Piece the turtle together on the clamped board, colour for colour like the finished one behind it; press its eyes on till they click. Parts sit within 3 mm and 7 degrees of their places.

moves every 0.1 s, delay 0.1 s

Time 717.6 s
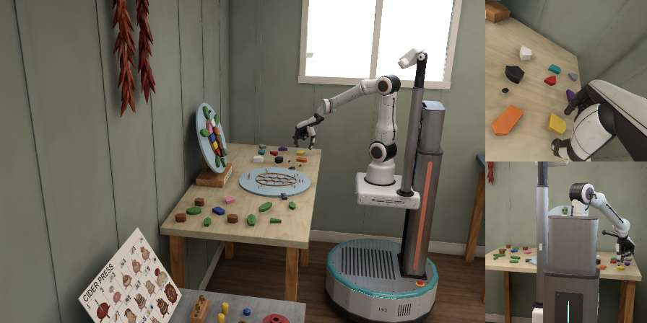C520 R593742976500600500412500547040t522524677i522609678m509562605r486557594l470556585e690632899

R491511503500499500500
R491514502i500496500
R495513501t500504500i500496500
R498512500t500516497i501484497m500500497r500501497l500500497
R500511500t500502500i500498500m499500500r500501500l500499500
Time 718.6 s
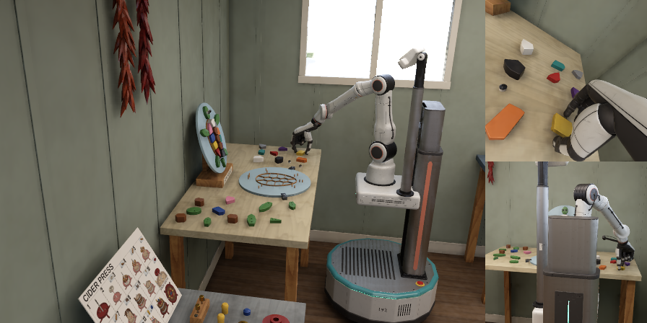C520 R590750977500600500412500547031t521530677i522602678m509562605r486557594l470555585e684633905

Rt500510500i500492500
Rt500512500i500489500
Rt500505500i500490500
Rt500502499i500498499m500500499r500500499l500501499
Rt501509497i501493497m500500496r500500496l501501497
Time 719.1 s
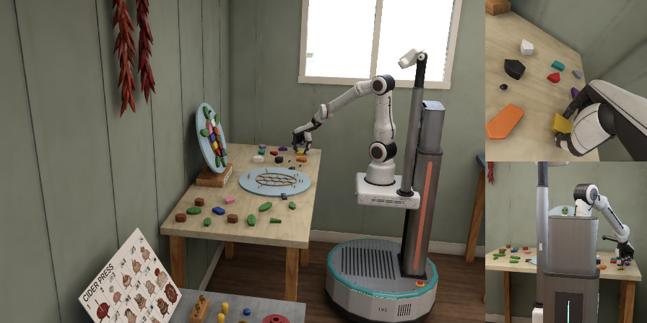C520 R590750977500600500412500547018t521539677i522594678m509562605r486557594l470555585e684633904

Rt501516496i502487496m500499495l501501496
Rt501516496m500500495r500500496l501501496
R500498500i502485496m500500495r500500496l501501496
R500490500m500500496r500500496
R500480499m500500496r500501496l500501497
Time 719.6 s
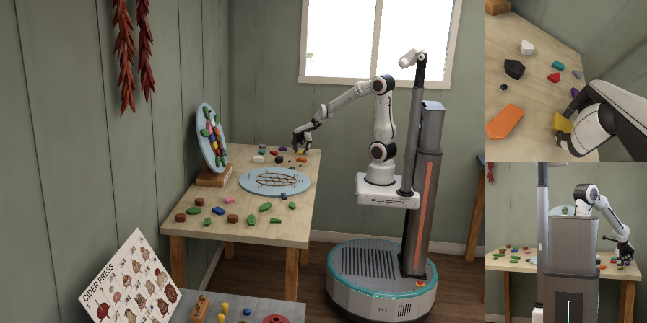C520 R590749977500600500412500547016t522541676i522594677m509562597r486557587l470557578e685633904

R500474498m500500496r500501496l500501497
R499472495500499500500m500500496r500501496l500501497
R494476483500498500500m500500496r499501496l500501497
R489481468500498500500
R485488455500497500500m500502498r499502498l500501498
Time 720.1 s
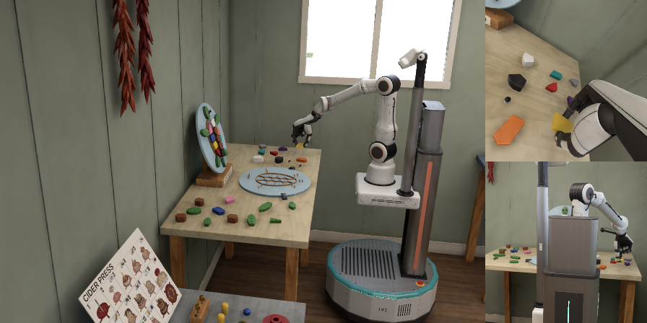C520 R587736969500600501411500545016t521541676i522594677m509562591r486558581l469559574e692632897

R483495447499496500500
R481499444499496500500
R481500442499496500500m500501499r500502499
R481500442499496500500
R480501440499496500500
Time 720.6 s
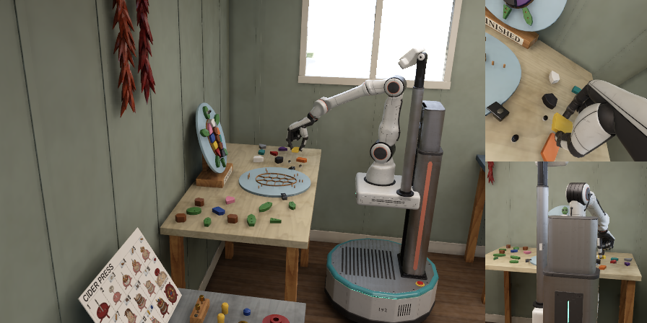C520 R578735942500600501408500539017t521541676i522594677m509564589r486561580l469559572e698632894

R480501440499496500500
R480501441498496500500
R480500440498495500500
R480500442498495500500
R480501442498496501500
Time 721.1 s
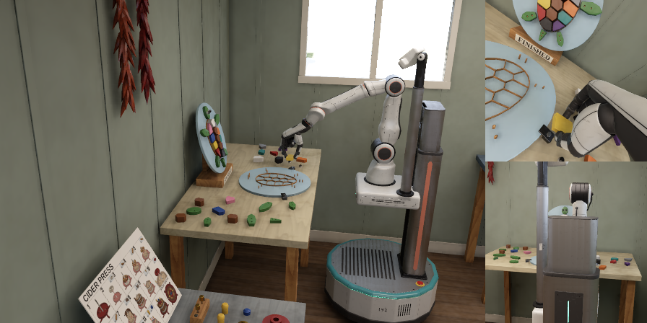C520 R568735909501600501405500532017t521541676i522594677m509564589r486561580l469559572e697632897

R480501441498496501500
R481501441499496500500
R481501441499496500500
R481501443498495500500
R480501443498495500500
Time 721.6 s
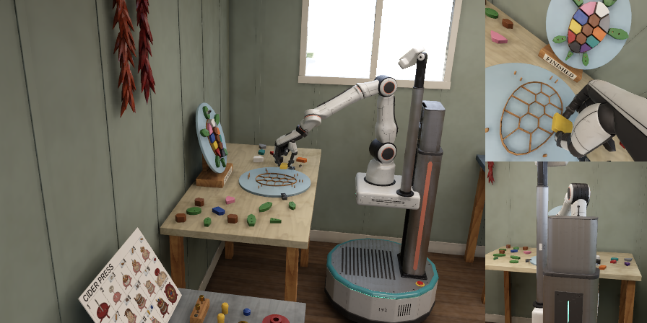C520 R557735877501600501403500525017t521541676i522594677m509564589r486561580l469559572e685632896

R482504449499496500500
R485507454499497501500
R490511469498498501500
R495514483
R498509495
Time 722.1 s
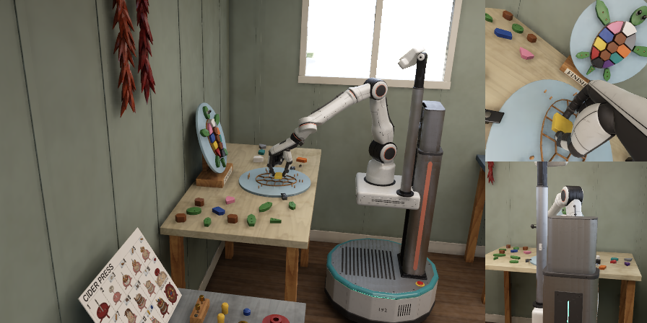C520 R549740852501600501402501520017t521541676i522594677m509564589r486561580l469559572e669635888

hold
R501499502
hold
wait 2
R501499502
R501498502
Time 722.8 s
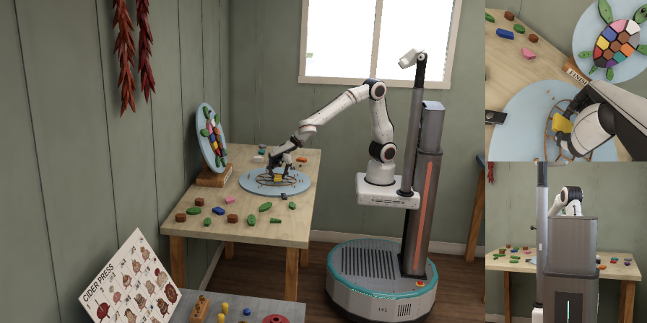C520 R549741852500600500402500520017t521541676i522594677m509564589r486561580l469559572e669635888

hold
hold
hold
R503502499500499500500
R505505498
R504507499
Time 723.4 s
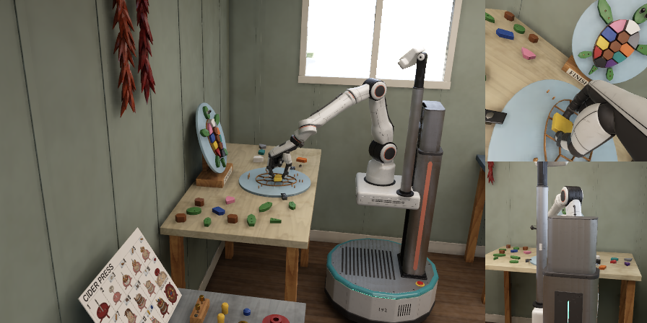C520 R549742852500600500402501519017t521541676i522594677m509564589r486561580l469559572e669635888

R502508500
R501509501
R501508501
R501505501
Rt502515496
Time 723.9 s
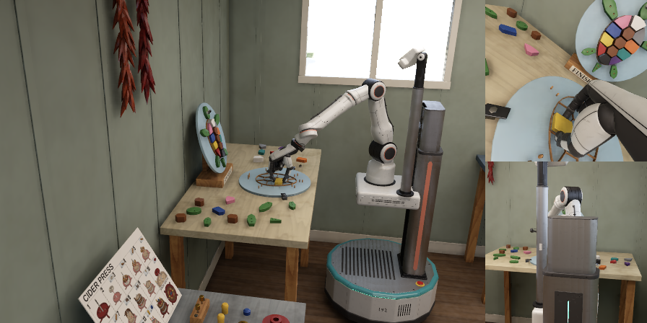C520 R550747851501600500402501519017t521541676i522594677m509564589r486561580l469559572e668636887

hold
hold
R501499501t501507498i501493498
R501500501t499500500i500499500
R501499501t500499500i500501500
Rt500499500i500502500
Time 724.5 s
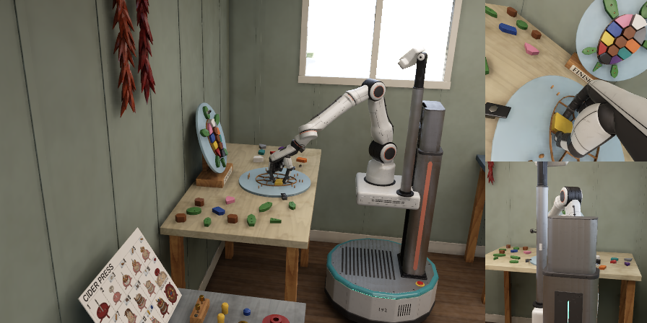C520 R550747851500600500402500519019t522540676i522595677m509564589r486561580l469559572e668636887

R501498501t500498500i500502500
R501497501t500498500i500502500
Rt500490500i500509500m500498506r500497504l501497503
R501496501t500486500i500512500m500497510r500496505l501496505
R501489501m500497511r500498509l501497506
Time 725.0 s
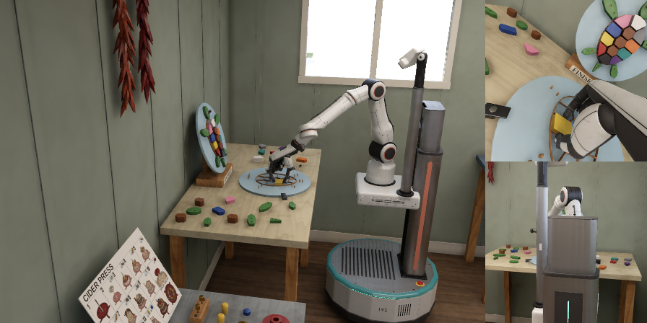C520 R550746851500600500402500519025t521535676i522600677m509563591r486560581l469558573e668636887

R501480503m500500509r500500506
R502477516500502500500r500500504l500501505
R503478531500505500500t500499501i499500501m499501503r500500503l501500505
R504485546500507500500m499500502r500500503l500501504
R505493554500508500500r500500503l501500502
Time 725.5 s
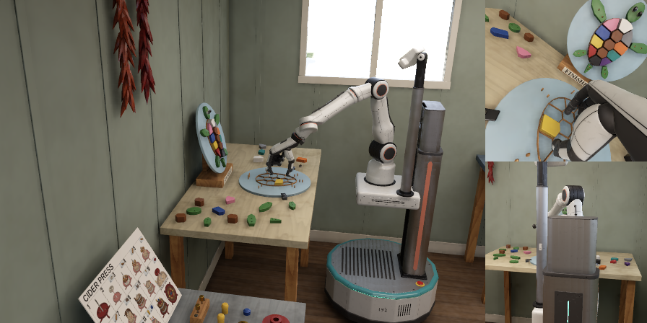C520 R550737858500600500403500522041t521524676i522610678m509562604r486558590l469556582e673634890

R506498560500510500500m500500501
R506498561501510500500r500499502l501499501
R506499562501510500500
R507499564501510500500
R506499562501510500500
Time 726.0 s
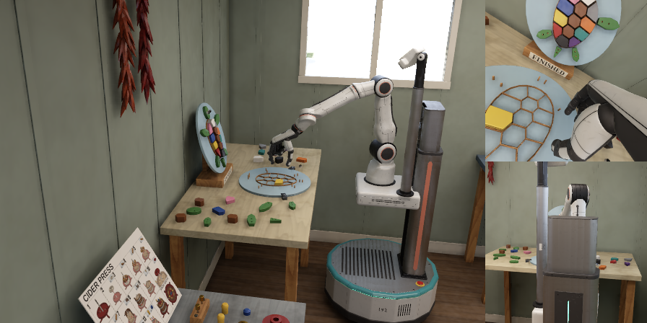C520 R553735890500600499408500539041t521523677i521610678m509562605r486557594l470555585e680633896

R506499563502511500500
R506499561502510500500
R506499562502510500500
R506502557501509500500
R505505549501508500500
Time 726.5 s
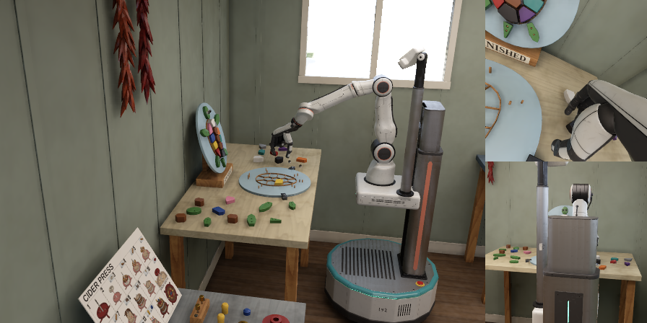C520 R555735924500600499417501556041t521523677i521610678m509562605r486557594l470555585e681633899

R503510535502506500500
R502512521502504500500
R501509509
hold
hold
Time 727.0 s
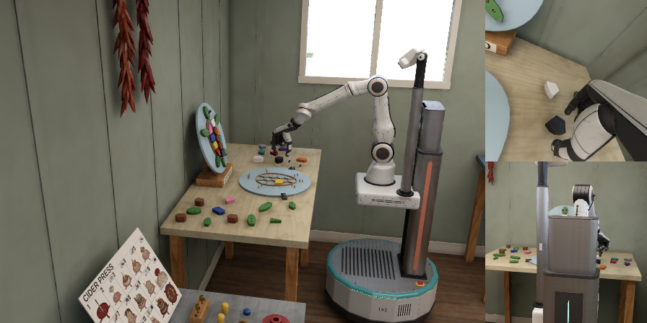C520 R557740941500600499423501563041t521523677i521610678m509562605r486557594l470555585e677633901

R501499500
hold
hold
R501499499
hold
R500499499
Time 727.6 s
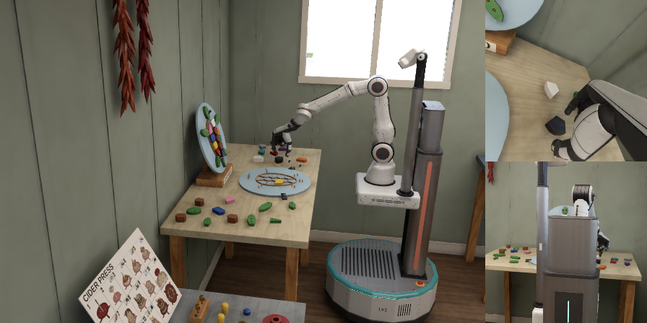C520 R557740941500600500423500563041t521523677i521610678m509562605r486557594l470555585e677633901

hold
hold
hold
R497505503t500506500i500494500
R494510505
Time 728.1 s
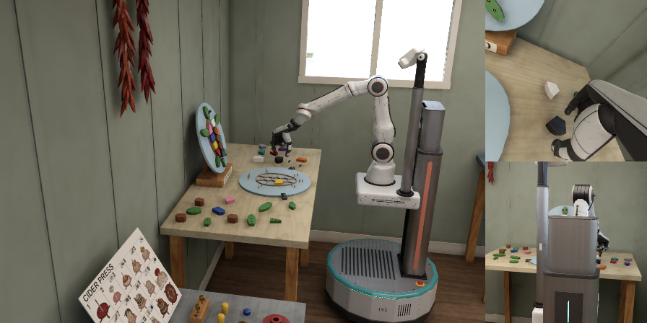C520 R556740940500600500423500563041t521524677i521609678m509562605r486557594l470555585e677633901

R495512505500501500500t500503499i500497499
R498512503t501508499i501492499m500500498r500501498l500501498
R500511501t500501500i500498500m500500501r499500500l500501500
R501510500m500500501r500500501
R501505500r500500501l500500501
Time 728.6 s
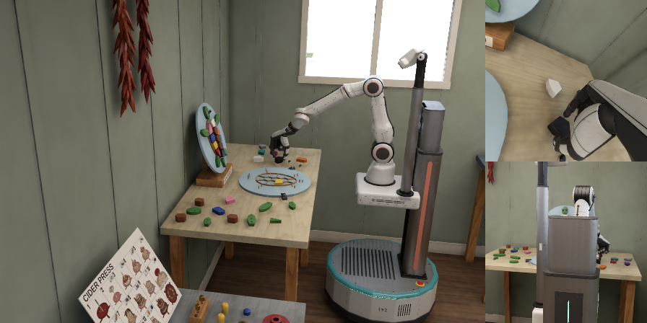C520 R554747942500600500423500564029t522532676i522602678m509561605r486557593l470556584e672634902

hold
R501499500
hold
Rt500504500i500497500
Rt500509500i500491500
hold
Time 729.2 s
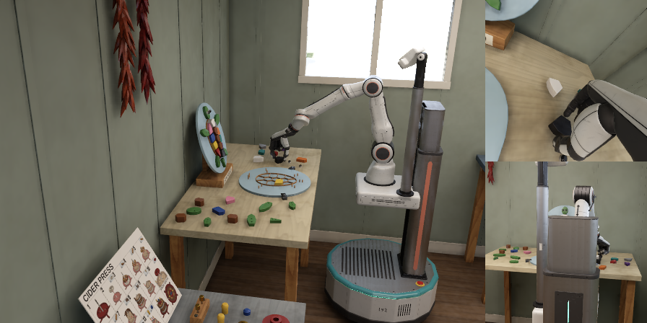C520 R554748942500600500423500564028t522532677i522602678m509561605r486557594l469556585e671635903

Rt500505499i500495499m500500499r500500499l501500499
Rt501511497i501490497m500500496r500500496l501500496
Rt501517496i502484496m500500495r500500496
R501498500i502484496m500500495r500500496l501501496
R500490500m500500495r500500496l501501496
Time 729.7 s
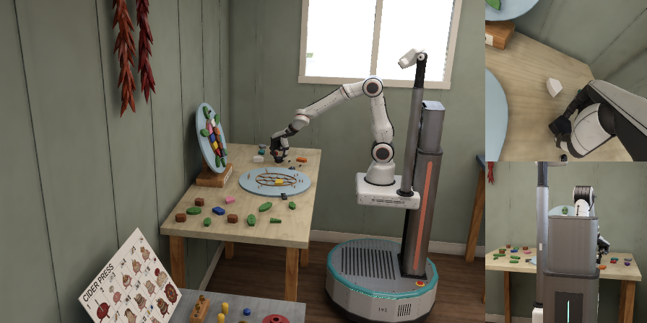C520 R554748942500600500423500564018t522539676i522595678m509562601r486557590l470556581e671635903

R500480500m500500496r500500496
R501474499m500500496r500501496l500501497
R502475496500499500500m500500496r500501496l500501497
R503477485500497500500m500500496r500501496l500501497
R504480472500495500500m500500496r499501496l500501497
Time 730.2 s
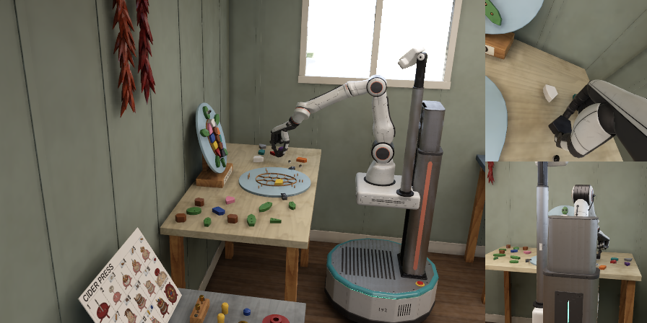C520 R554737941499600500422499563018t521539676i522595678m509562594r486558584l470558576e676634901

R506487460500493500500
R508493450500491499500m500502498r499502498l500501498
R509499445499490499500
R509500444499489500500
R510501442499489500500m500501499r500502499
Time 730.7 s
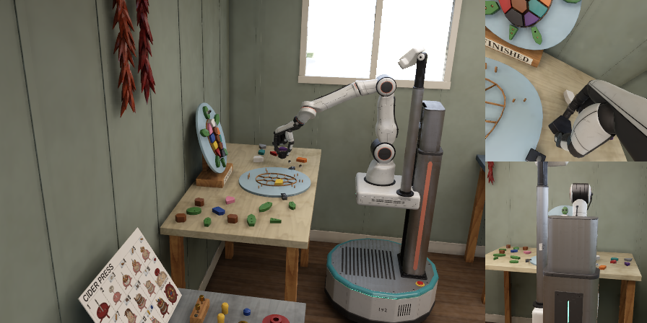C520 R559732912499600501413499548019t521539676i522595678m509564590r486560580l469560572e687632897

R509501442499490499500
R509501443498490499500
R509501442498489499500
R509501443498489500500
R509502445498490500500
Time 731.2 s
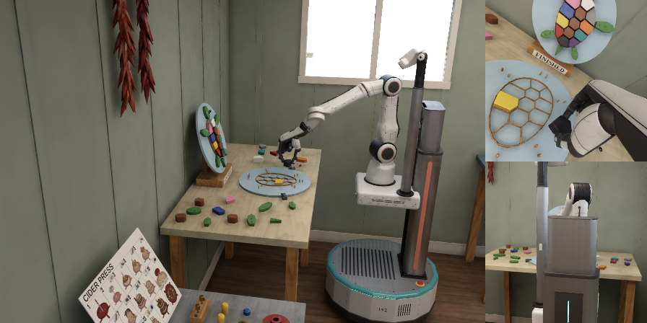C520 R563732884500600501405499532019t521539676i522595678m509564589r486561579l469560572e691632897

R508505450499490499500
R507509457499492499500
R505513470498494499500
R503514483
R502510494
